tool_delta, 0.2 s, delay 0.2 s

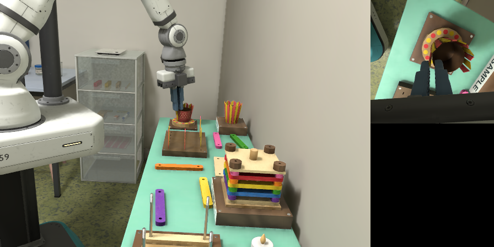R -9 284 1037, 11 99 6, 87 -13 48, 7. Camera 1040, 2 31 95, 100 -5 0

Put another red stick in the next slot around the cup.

R500500488500500500508
